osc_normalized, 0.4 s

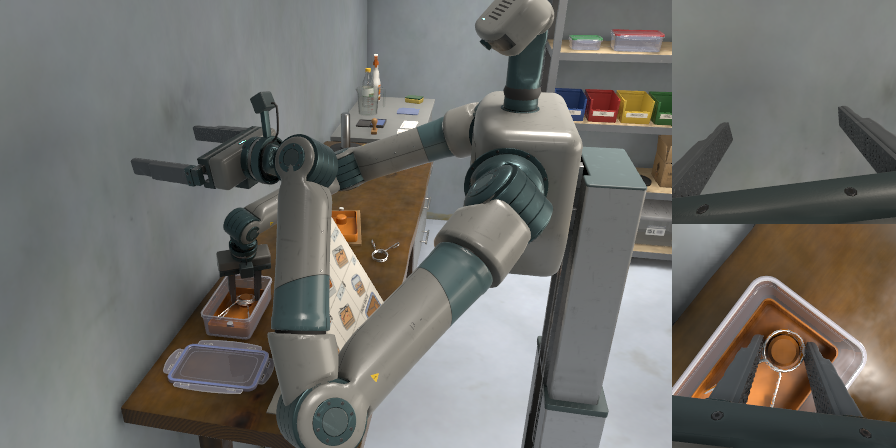R 690 -117 29, 15 -26 -95, -86 -51 0, 50. L 605 306 593, 95 -31 -8, -30 -95 9, 128. Base. Camera 142 1137 907, 21 -87 -44, -97 -22 -2

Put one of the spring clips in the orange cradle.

[-0.004, 0.003, -0.006, 0.000, 0.000, 0.000, 0.37, 0.000, 0.000, 0.000, 0.000, 0.000, 0.000, -1.00, 0.000, 0.000, 0.000]
